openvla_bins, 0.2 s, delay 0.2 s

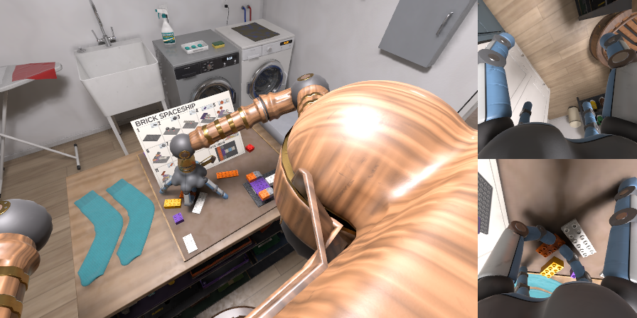R -188 147 917, -4 66 75, -8 75 -66, 18, tips 0 -18 163, 133 0 168, 0 19 163, -129 0 171. L -705 475 376, 0 66 75, 65 -57 51, 195, tips 0 110 179, 110 0 179, 0 -110 179, -110 0 179. Base. Head -50 48. Camera 1665, 0 -66 -75

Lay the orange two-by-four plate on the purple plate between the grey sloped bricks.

128 127 127 128 128 128 4 128 128 128 127 128 128 128 128 128 127 128 127 128 128 128 128 128 128 255 128 128 128 128 128 128 128 128 128 128 128 128 128 128 128 128 128
